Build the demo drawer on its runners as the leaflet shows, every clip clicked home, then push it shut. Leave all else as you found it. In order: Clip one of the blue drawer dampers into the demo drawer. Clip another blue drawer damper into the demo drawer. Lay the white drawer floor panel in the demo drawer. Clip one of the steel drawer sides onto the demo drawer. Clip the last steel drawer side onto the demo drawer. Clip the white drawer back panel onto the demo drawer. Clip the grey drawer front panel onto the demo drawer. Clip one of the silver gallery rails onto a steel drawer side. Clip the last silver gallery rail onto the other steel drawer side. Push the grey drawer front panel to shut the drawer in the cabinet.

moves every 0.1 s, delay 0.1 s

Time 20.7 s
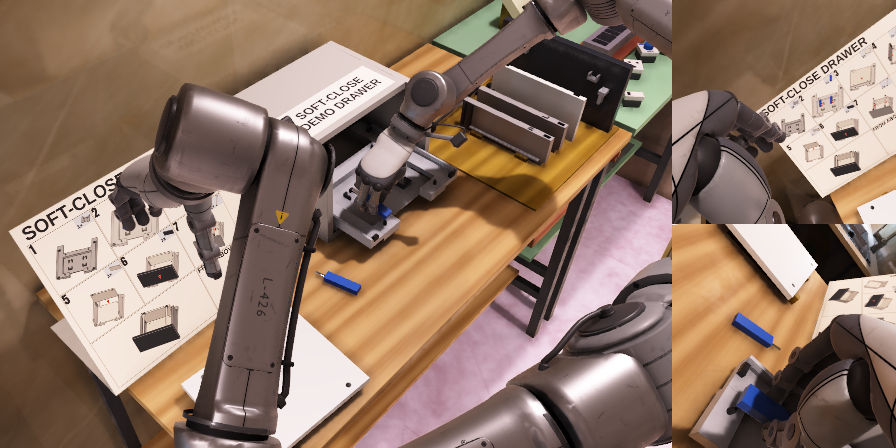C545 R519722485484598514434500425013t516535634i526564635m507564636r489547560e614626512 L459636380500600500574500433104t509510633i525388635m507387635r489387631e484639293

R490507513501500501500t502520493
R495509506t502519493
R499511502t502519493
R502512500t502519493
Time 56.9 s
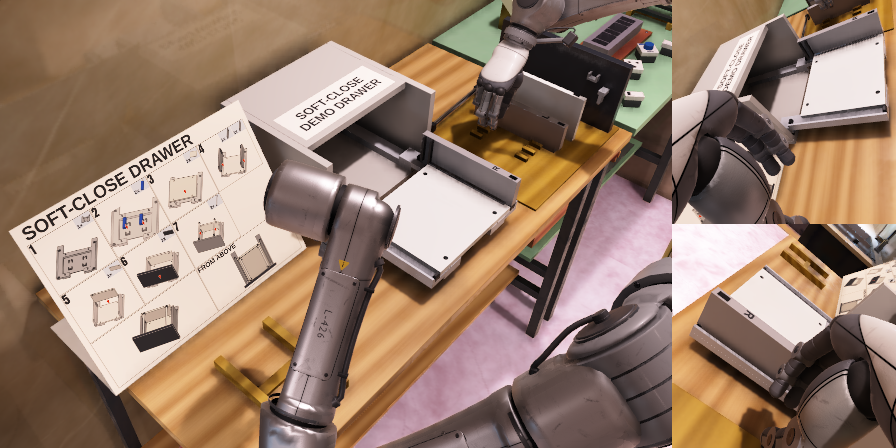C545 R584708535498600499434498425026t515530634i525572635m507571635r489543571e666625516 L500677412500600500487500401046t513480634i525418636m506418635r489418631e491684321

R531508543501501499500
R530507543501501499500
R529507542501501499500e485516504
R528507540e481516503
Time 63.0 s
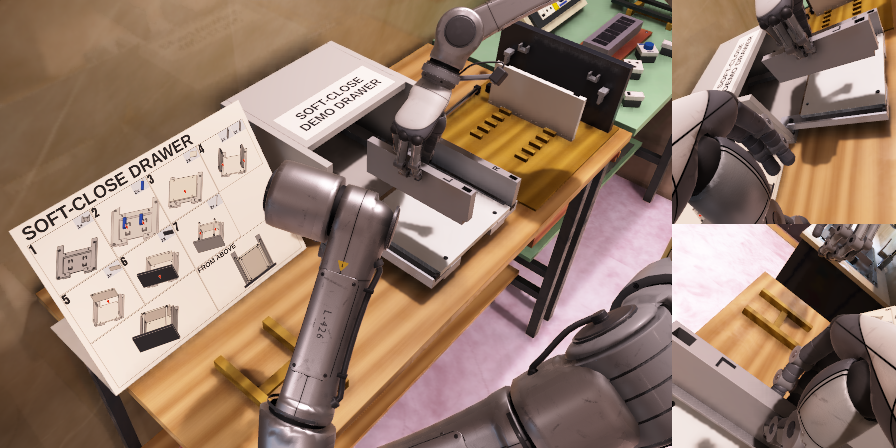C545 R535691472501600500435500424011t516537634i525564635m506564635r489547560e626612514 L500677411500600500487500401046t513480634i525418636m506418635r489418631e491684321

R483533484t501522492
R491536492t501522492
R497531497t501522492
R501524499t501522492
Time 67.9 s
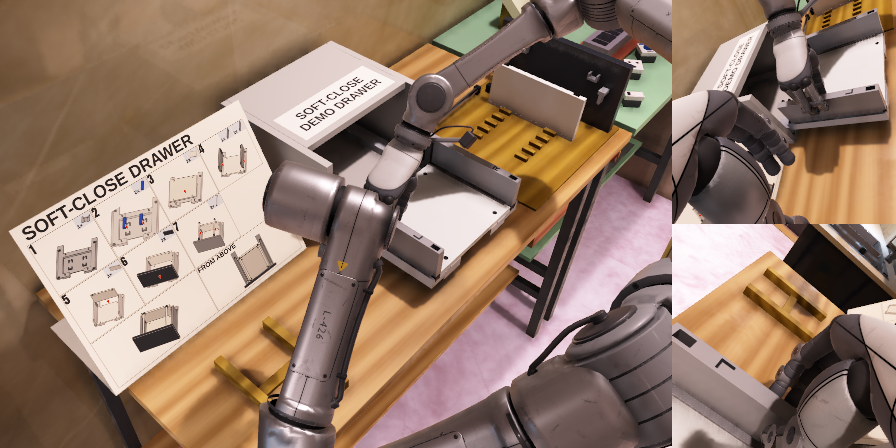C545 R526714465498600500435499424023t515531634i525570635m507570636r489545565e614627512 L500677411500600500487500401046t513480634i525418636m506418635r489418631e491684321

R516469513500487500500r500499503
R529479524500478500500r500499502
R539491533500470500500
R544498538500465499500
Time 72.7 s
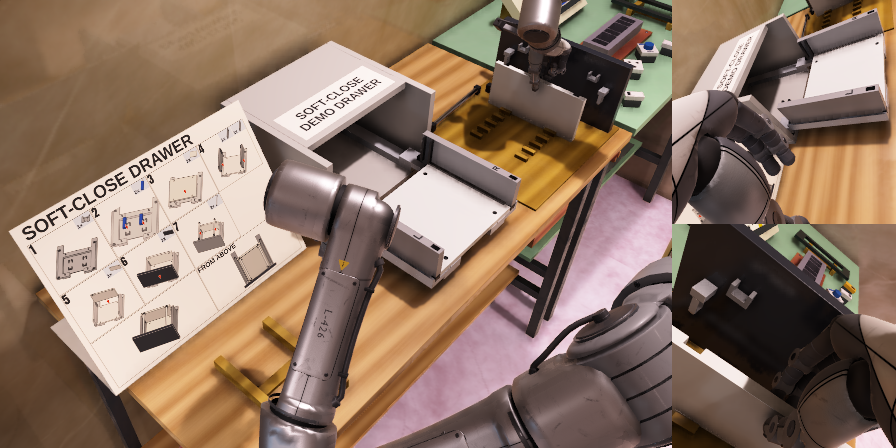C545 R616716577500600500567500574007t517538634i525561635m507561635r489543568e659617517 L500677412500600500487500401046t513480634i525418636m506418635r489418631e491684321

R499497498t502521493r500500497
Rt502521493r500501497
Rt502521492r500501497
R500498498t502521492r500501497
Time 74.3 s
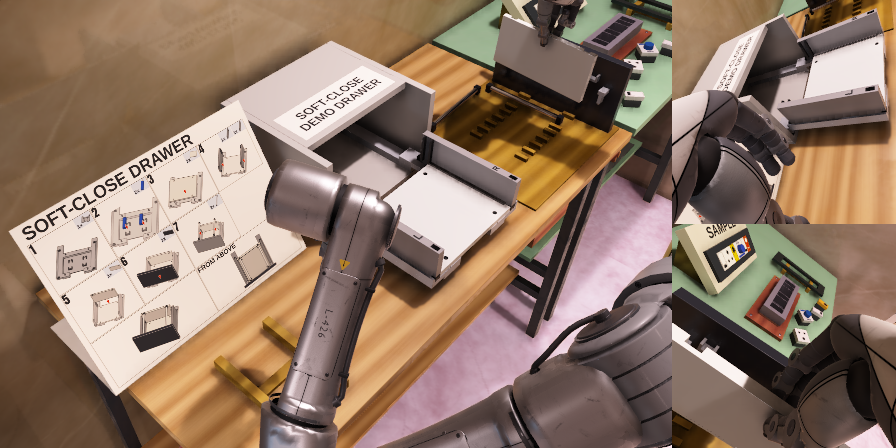C545 R613684573500600500572500570007t517538634i525561635m507561636r489547560e665602513 L501677411500600500487500401046t513480634i525418636m506418635r489418631e491684321

R465492453499522499500t502521492
R463498451499523499500t502521492
R463502451500524499500t502521492
R462503452500524500500t502521492
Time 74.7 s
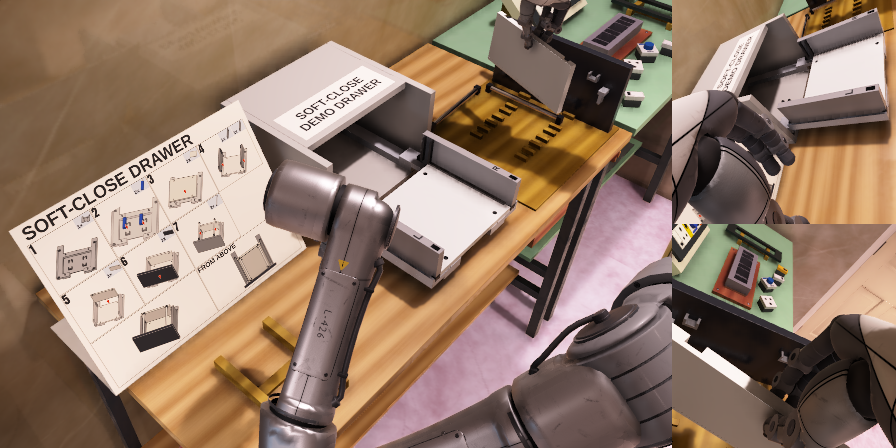C545 R600678555500600500589500546007t517538634i525561635m507561636r489547560e653599514 L500677412500600500487500401046t513480634i525418636m506418635r489418631e491684321

R460502453499524500500t502521492e451503498
R457502455499524500500t502521492e447499494
R455501458499523500500t502521492e445499491
R454502460499523500500t502521492e448507491
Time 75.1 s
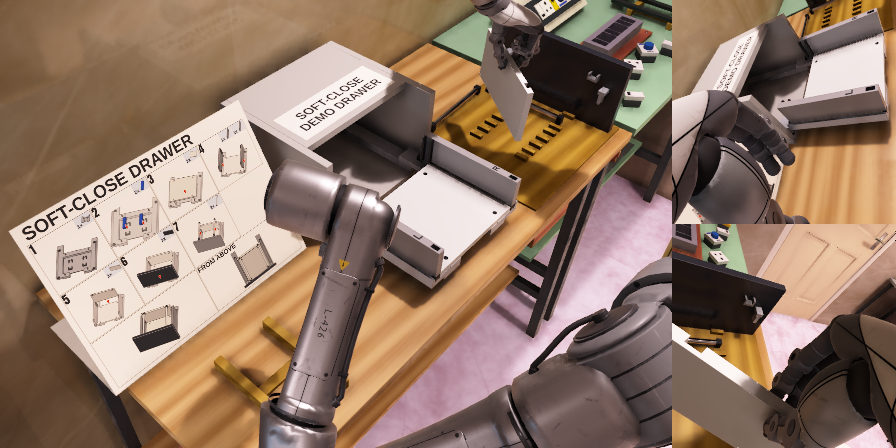C545 R584679537500600501599500514007t517538634i525561635m507561636r489547560e635600513 L500677411500600500487500401046t513480634i525418636m506418635r489418631e491684321

R452502462499523500500t502521492e448508488
R451503464499524500500t502521492e448512486
R450502467500523501500t502521492e451515485
R449503468500523501500t502521492e453521484
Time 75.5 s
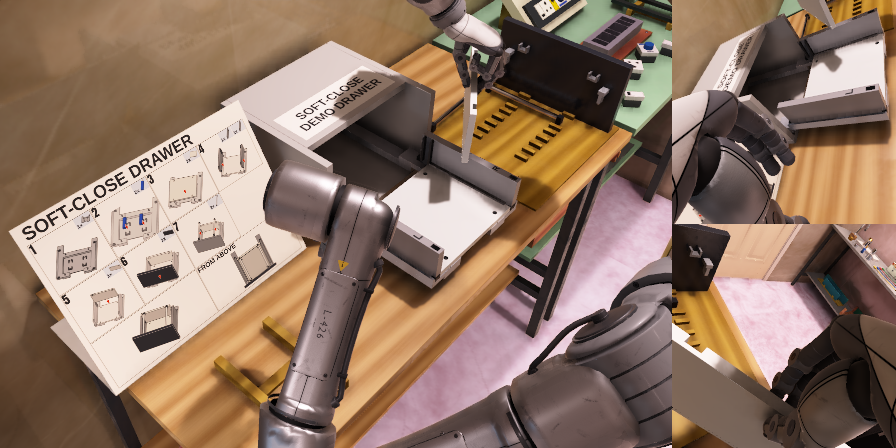C545 R564680522501600500598499482007t517538634i525561635m507561636r489547560e615602509 L500677411500600500487500401046t513480634i525418636m506418635r489418631e491684321

R448503469500523501500t502521492e452523481
R447503470500523501500t502521492e453526478
R451502472500521501500t502521492
R457503475500519501500t502521492
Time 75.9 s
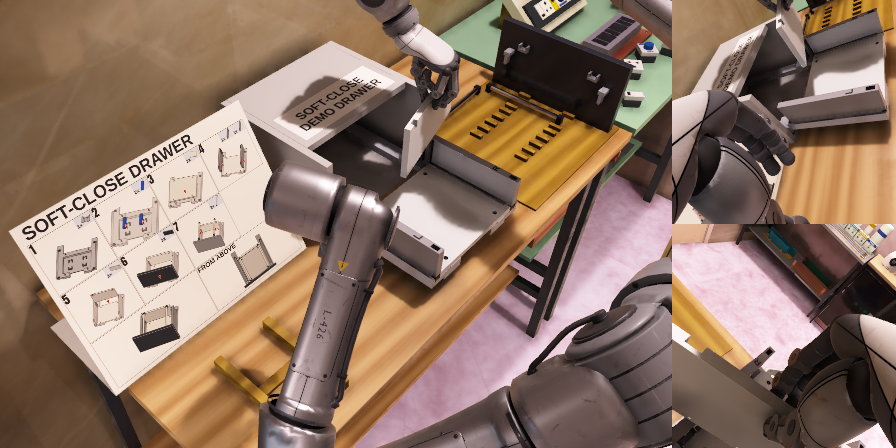C545 R543681510501600500588499452007t517538634i525561635m507561636r489547560e597610501 L500677411500600500487500401046t513480634i525418636m506418635r489418631e491684321

R471507482500514501500t502521492
R485510490500508501500t502521492
R496510496t502521492
Rt502521492
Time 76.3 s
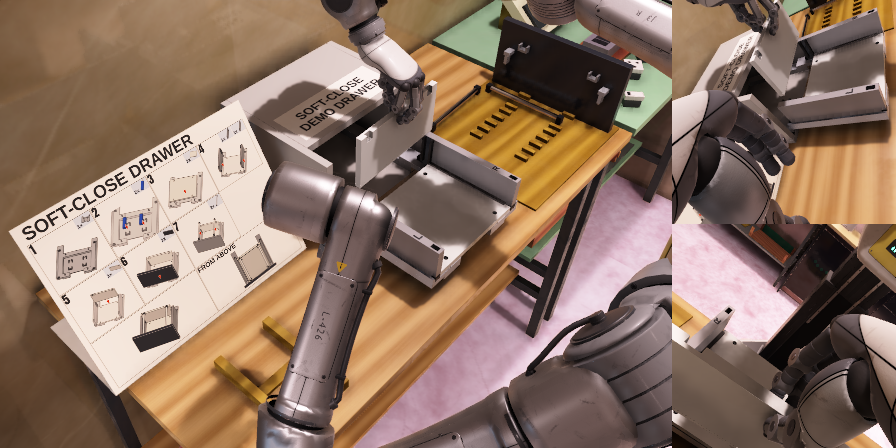C545 R529684503501600500577499436007t517538634i525561635m507561636r489547560e587618495 L500677411500600500487500401046t513480634i525418636m506418635r489418631e491684321

Rt502521492
Rt502521492
Rt502521492
Rt502521492
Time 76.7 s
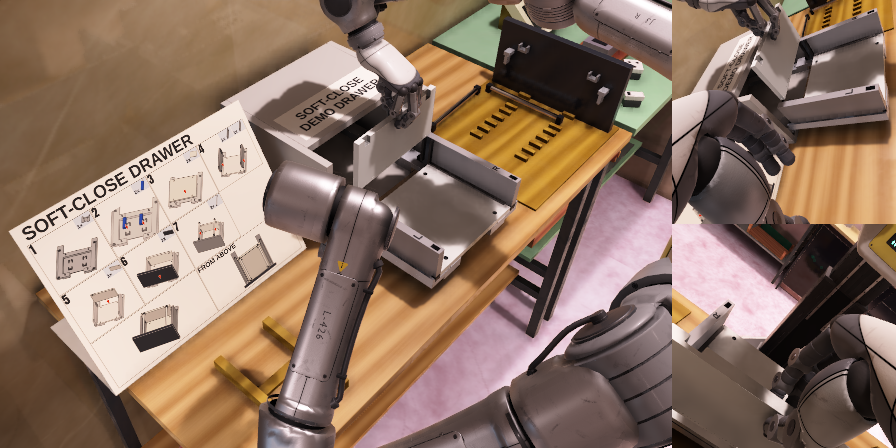C545 R529685503500600500576500435007t517538634i525561635m507561636r489547560e586619495 L500677411500600500487500401046t513480634i525418636m506418635r489418631e491684320

R502499499t502521492
R503500500t502521492
Rt502521492i498491497
Rt502521492
Rt502521492
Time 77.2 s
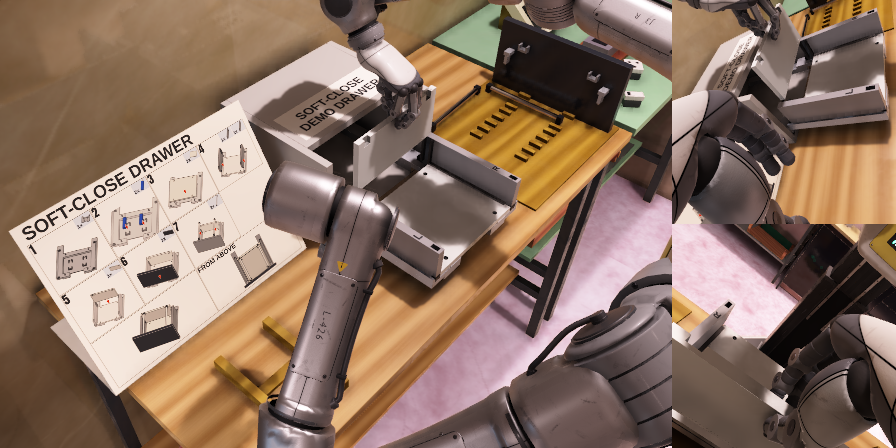C545 R529685503500600500576500435007t517539634i525562635m507561636r489547560e586619495 L500677411500600500487500401046t513480634i525418636m506418635r489418631e491684320

Rt502520492i499490496
Rt502520492
R503499500499500500500t502520492
R504500501498500501500t502521492
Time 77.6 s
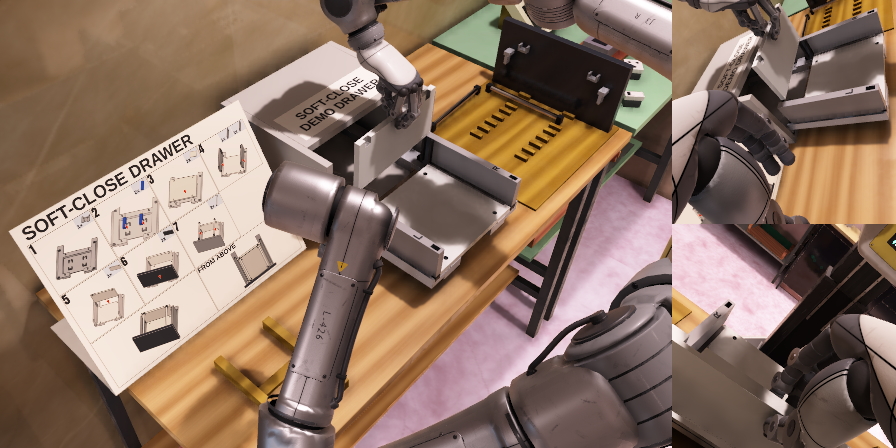C545 R529685503500600500576500435007t517538634i526561635m507561636r489547560e586619495 L500677411500600500487500401046t513480634i525418636m506418635r489418631e491684320

R505501502497500501500t502521493
R504501502497500501500t502521492
R503502501t502521492
R502503500t502521492
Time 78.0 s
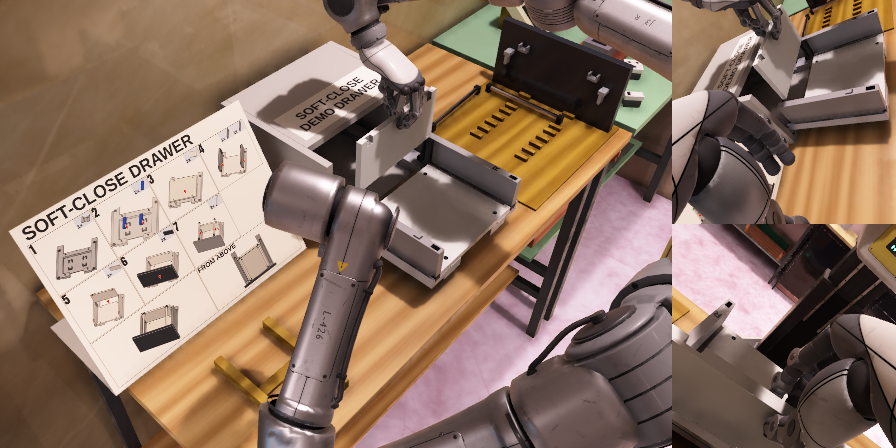C545 R530686504499600496576498435007t517538634i526561635m507561636r489547560e587620496 L500677411500600500487500401046t513480634i525418636m506418635r489418631e491684320

R503503500t502521492
R504502500t502521492
R503503500t502521492
R502503499501500499500t502521492
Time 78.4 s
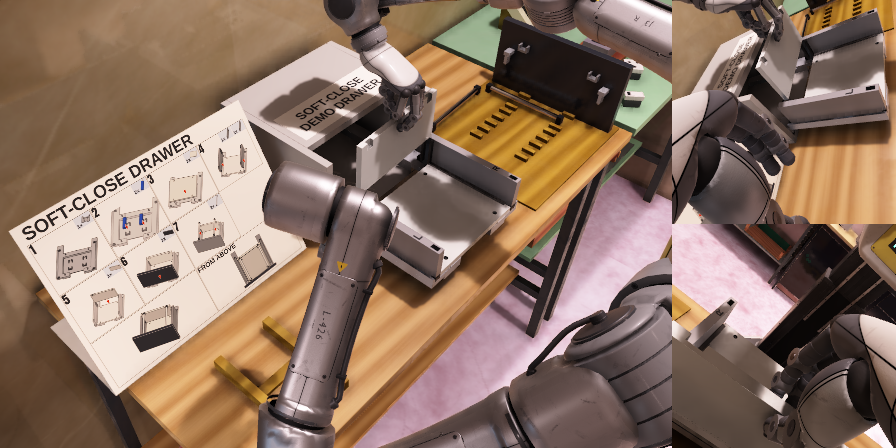C545 R530688504499600496576498435007t517538634i526561635m507561636r489547560e587621496 L500677411500600500487501401046t513480634i525418636m506418635r489418631e491684320

R501504498t502521492
R500503497502500499500t502521492
R501502497501500499500t502521492
Rt502521492
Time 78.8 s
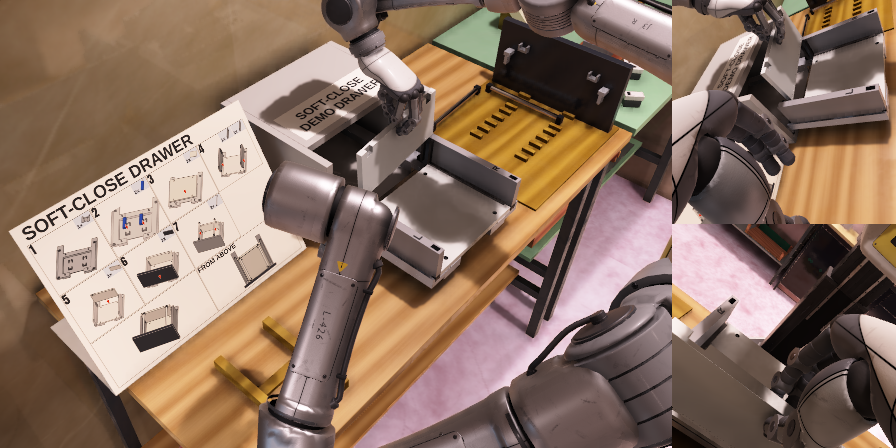C545 R530690503501600498576498435007t517538634i526561635m507561636r489547560e586622495 L500677411500600500487500401046t513480634i525418636m506418635r489418631e491684320

Rt502521492
R502499500t502521492
Rt502521492
Rt502521492
R502498499t502521492
R502492499t502521492m499488494
R502486500t502521492
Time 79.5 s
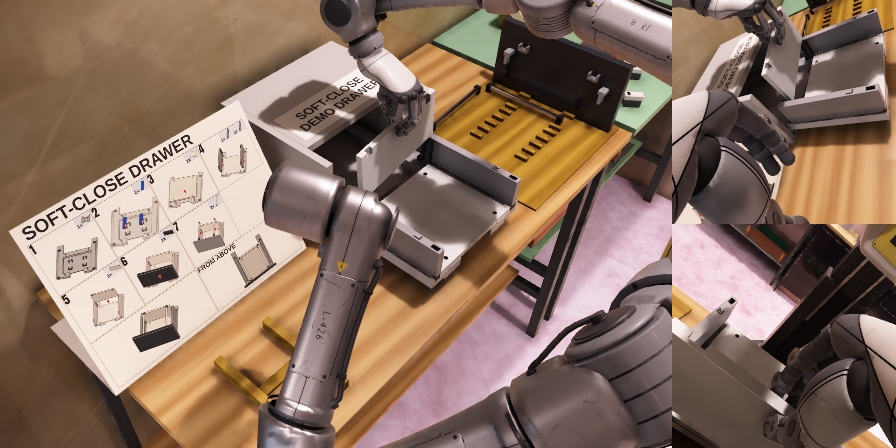C545 R530690503501600498576497435007t517538634i526561635m507561636r489547560e586622495 L500677411500600500487500401046t513480634i525418636m506418635r489418631e491684320

R502484500498501502500t502521492
R502487499497502503500t502521492
R503494499495503504500t503521492
R503501500493503504500t503521492
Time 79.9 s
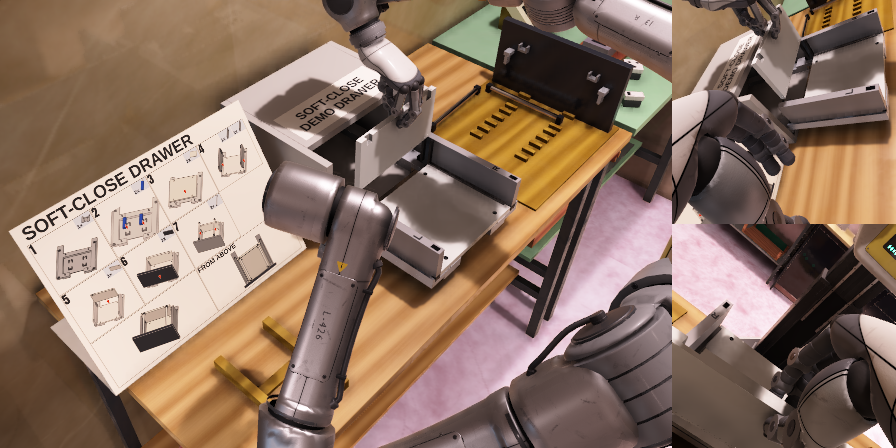C545 R530685503499600496575498434007t517538634i526561635m508561636r489547560e587620496 L500677411500600501487501401046t513480634i525418636m506418635r489418631e491684321

R503503501495502503500t503521492
Rt503521492
R502499499500500501500t503521492
R502498498
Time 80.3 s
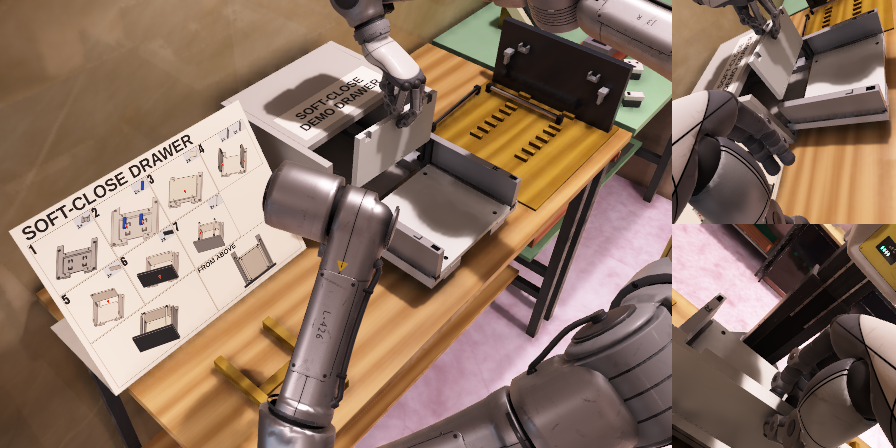C545 R530686503495599489574496432007t517538634i526561635m508561636r489547560e589621498 L500677411500600500487500401046t513480634i525418636m506418635r489418631e491684320

hold
hold
R503500500502500499500
R503502500503500498500
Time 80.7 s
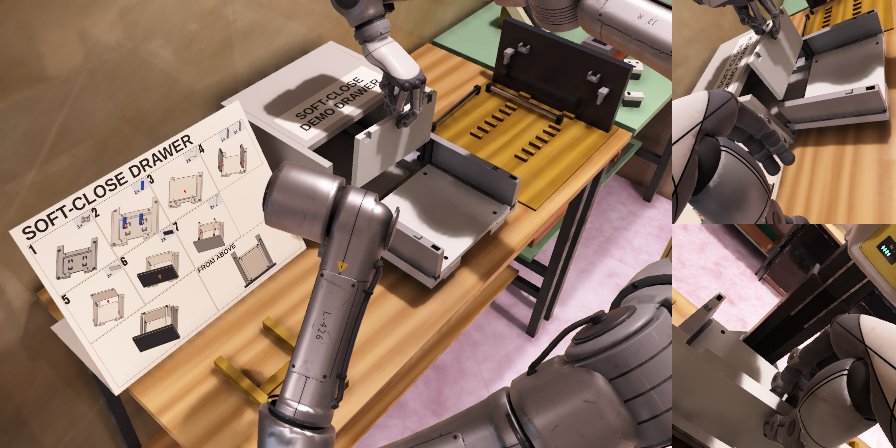C545 R530685503495599489574497432007t517538634i526561635m508561636r489547560e590621498 L500677411500600500487501401046t513480634i525418636m506418635r489418631e491684320

R502503499503500498500
R502503499
R503503500
R504502501
